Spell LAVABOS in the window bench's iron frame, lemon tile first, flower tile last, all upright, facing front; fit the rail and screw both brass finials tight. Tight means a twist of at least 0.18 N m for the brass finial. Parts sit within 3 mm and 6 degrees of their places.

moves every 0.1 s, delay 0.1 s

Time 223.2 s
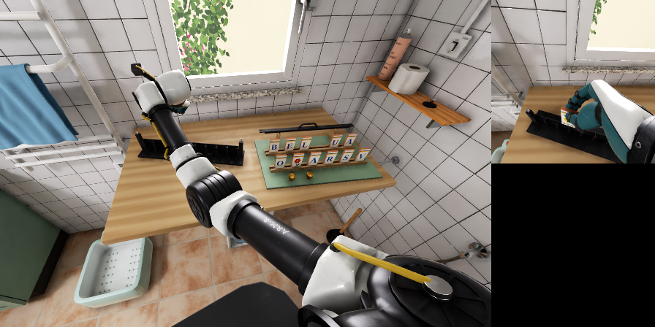C546 R430594400447585507512500599002t515537624i524554625m507553625r490543556l478541551e487584306

B512522507
B519534511
B521539513
B519536512
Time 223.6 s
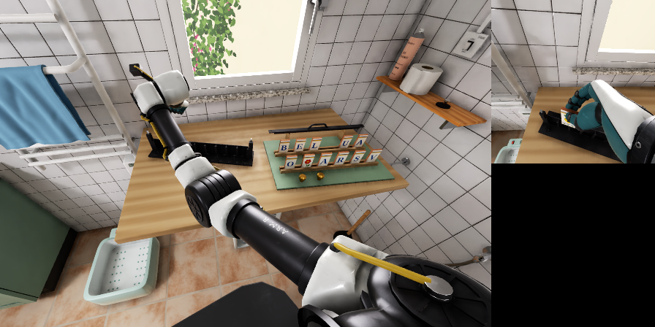C546 R428594399447585507512500599002t515537624i524554625m507553625r490543556l478541551e486584305

B514525508
hold
hold
hold
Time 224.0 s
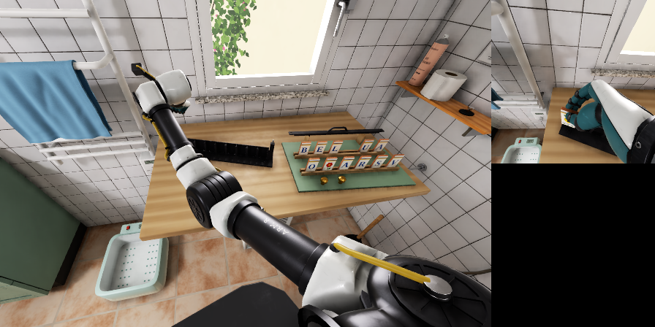C546 R431594400448585507512500599002t515537624i524554625m507553626r490543556l478541551e489585305

hold
hold
hold
hold
